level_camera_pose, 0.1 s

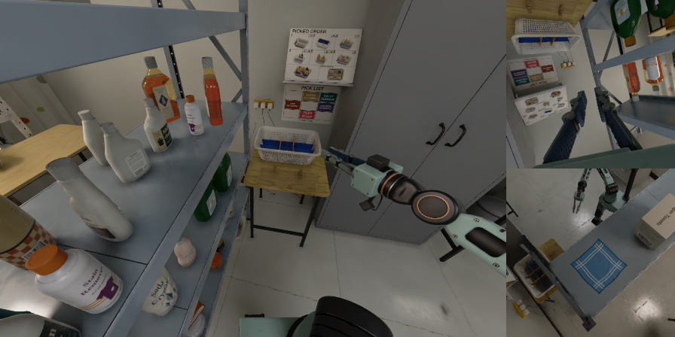R 247 337 472, -41 17 90, -91 1 -41, 20. Base. Head 0 40. Camera 1536, 0 65 76, 100 0 0
R562584368459517590409501459020 B500500500 E500500

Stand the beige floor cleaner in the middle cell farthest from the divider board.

R562584368459518590409501459020 B444497514
